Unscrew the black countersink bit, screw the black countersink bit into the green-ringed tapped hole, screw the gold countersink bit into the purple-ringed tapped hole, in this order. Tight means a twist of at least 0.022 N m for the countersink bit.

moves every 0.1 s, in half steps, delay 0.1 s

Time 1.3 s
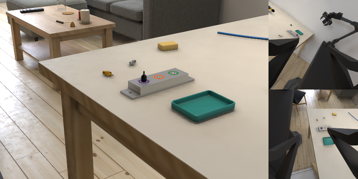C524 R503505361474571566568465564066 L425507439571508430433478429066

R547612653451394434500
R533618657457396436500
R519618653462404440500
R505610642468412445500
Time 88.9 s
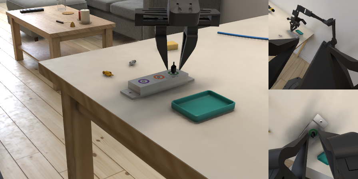C524 R521558416502600503598498517022 L425507439571509430433478429066

R505452509505354488500
R505452509505352488500
R505452509505352488500
R505452509505352488500
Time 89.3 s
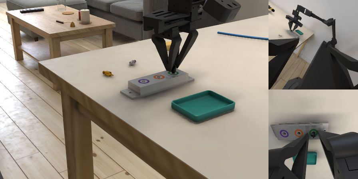C524 R521558416502600503550496586022 L425507439571509430433478429066

R504452508505352488500
R504452508505352488500
R505452509505352488500
R505452509503352487500
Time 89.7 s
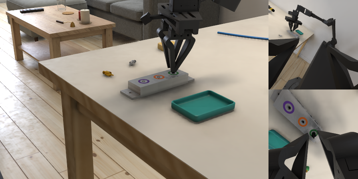C524 R521558416502600503465497594022 L425507439571509430433478429066

R505450509503354487500
R505450509503354487500
R504452511505352488500
R504452511505352488500
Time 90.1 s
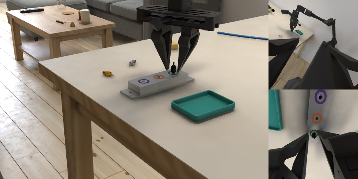C524 R521558415502600503406501534022 L425507439571509430433478429066

R503452513505352488500
R503452513505352488500
R503452513505352488500
R503452513505352488500
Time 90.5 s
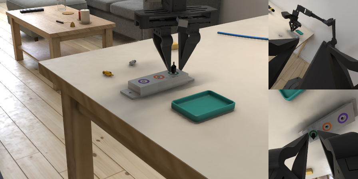C524 R521558415502600503414503450022 L425507439571509430433478429066

R503452513505352488500
R503452513505352488500
R503452513505350488500
R503452513505352488500
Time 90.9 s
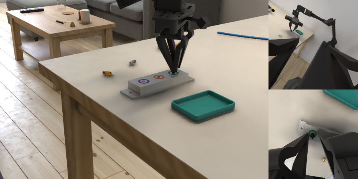C524 R521558415502600503483503401022 L425507439571509430433478429066

R503452513505352488500
R503452513505362488500
R503452513506380489500
R503452513508414491500
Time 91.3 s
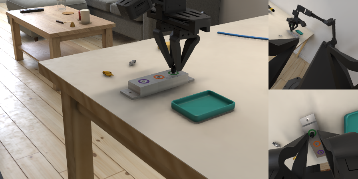C524 R521558415502600503563501422022 L425507439571509430433478429066

R503452513509452492500
hold
R502452510509494495500
hold
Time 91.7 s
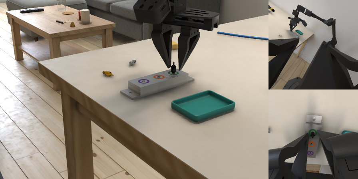C524 R521558416503600504582500443022 L425507439571509430433478429066

hold
R502454510508498496478
hold
hold
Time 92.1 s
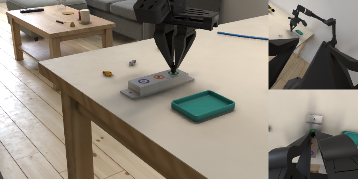C524 R521558416503600504583500444008 L425507439571509430433478429066

hold
R505458509508524496500
R504464511510568500500
R503466513510610503500
R503466513510632503500
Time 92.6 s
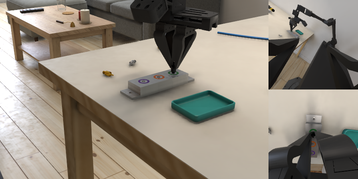C524 R521558416503600504569501428008 L425507439571509430433478429066

R504466514510638503500
R504466514510638503500
R504468514512636505500
R504468514512636505500
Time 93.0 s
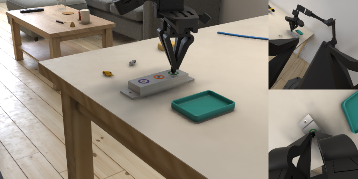C524 R521558416502600503495503400009 L425507439571509430433478429066

R505468512512638505500
R505468512512638505500
R505468512510638503500
R505466512510638503500
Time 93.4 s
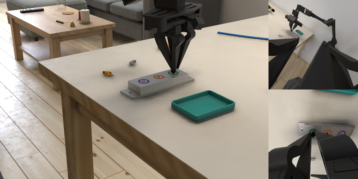C524 R521558416502600503425504435009 L425507439571509430433478429066

R505466512510638503500
R505466512510638503500
R505466512512638505500
R505466512512638505500
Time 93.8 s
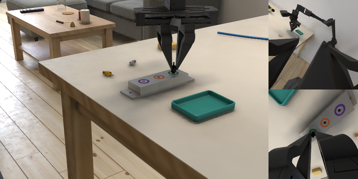C524 R521558416502600503401502510009 L425507439571509430433478429066

R505466512513638503500
R505466512512638502500
R504468511512636502500
R504466511512636502500
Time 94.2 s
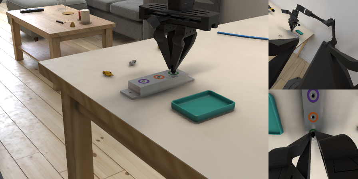C524 R521558416502600503439499580009 L425507439571509430433478429066

R504466511513636503500
R504466511513638503500
R504466511513638503500
R504466511513638503500
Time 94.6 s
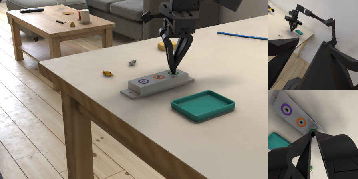C524 R521558416502600503516497599009 L425507439571509430433478429066

R504466511513638503500
R504466511513638503500
R504466511513638503500
R504466511513636503500
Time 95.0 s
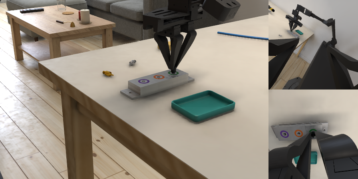C524 R521558416502600503583497556009 L425507439571509430433478429066

R504466511513628503500
R504466511512612502500
R504466511510584500500
R504466511510548498500
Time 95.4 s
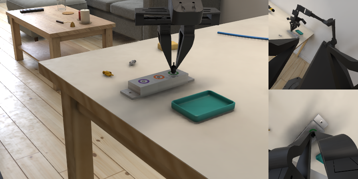C524 R521558416502600503599499487009 L425507439571509430433478429066

hold
hold
R505466512508502496513
hold
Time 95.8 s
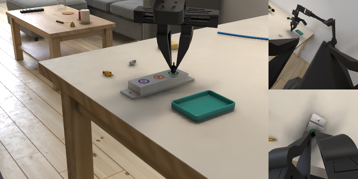C524 R521558416502600503596499473011 L424507439571509430433478429066

hold
R504466511508500496500
R504466511508492496500
R505462509507450495500
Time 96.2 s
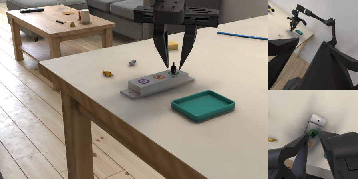C524 R521558416502600503596499473022 L425507439571509430433478429066

R504458508505402491500
R504454508503366490500
R505452507505354488500
R505452507505352488500
